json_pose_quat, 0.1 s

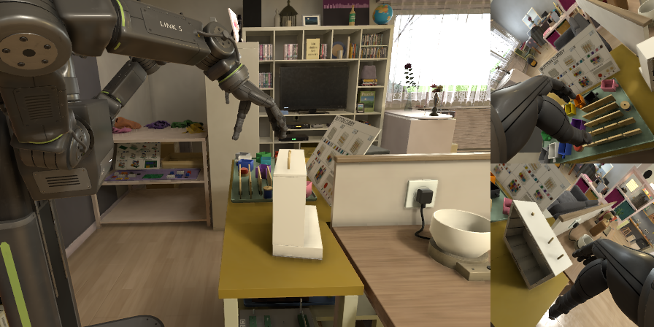R 493 -283 1089, 0 0 -100, 100 0 0, 81, tips 13 -10 103, 18 89 104, 3 90 105, -11 90 102, -24 88 86. L 554 134 1138, 1 0 -100, -100 2 -1, 61, tips 13 -2 104, 20 -73 105, 5 -77 105, -8 -34 56, -18 -33 50. Base. Camera 304 -877 1200, 25 93 -27, 96 -26 -2
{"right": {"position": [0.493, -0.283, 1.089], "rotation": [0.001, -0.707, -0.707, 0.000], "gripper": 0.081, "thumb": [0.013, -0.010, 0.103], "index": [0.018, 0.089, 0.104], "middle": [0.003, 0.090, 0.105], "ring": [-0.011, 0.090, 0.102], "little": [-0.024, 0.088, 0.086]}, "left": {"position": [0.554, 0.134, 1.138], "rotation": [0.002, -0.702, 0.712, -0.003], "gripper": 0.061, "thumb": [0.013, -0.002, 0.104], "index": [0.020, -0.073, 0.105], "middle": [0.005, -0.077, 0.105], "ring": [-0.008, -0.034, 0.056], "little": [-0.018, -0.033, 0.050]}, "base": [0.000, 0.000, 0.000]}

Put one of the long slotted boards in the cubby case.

{"left": {"position": [0.556, 0.142, 1.106], "rotation": [0.008, -0.692, 0.721, -0.011], "gripper": 0.040, "thumb": [0.013, -0.015, 0.104], "index": [0.020, -0.062, 0.105], "middle": [0.005, -0.065, 0.105], "ring": [-0.009, -0.034, 0.056]}}
